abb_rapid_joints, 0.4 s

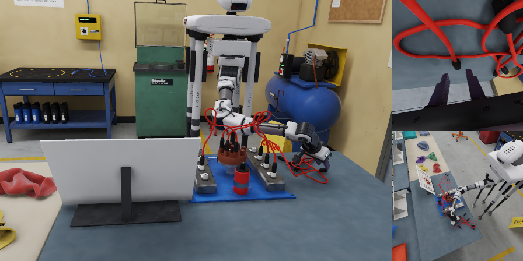R joints 24 67 -80 79 103 -74 116, 743 304 45, -27 62 -74, -92 -39 0, 32. Torso joints 671. Base. Camera 1870 -416 605, -93 14 -33, 14 99 4
MoveAbsJ [23.6,66.6,-80.0,79.5,102.7,-74.3,115.6], vmax, fine, tool0;
g_MoveTo 32.3;
Set_torso [671.3];
Set_base [0.0,0.0,0.0];

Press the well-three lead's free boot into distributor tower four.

MoveAbsJ [23.3,66.9,-83.8,81.8,96.2,-71.5,121.9], vmax, fine, tool0;
g_MoveTo 0.3;
Set_base [-0.1,-0.1,0.0];
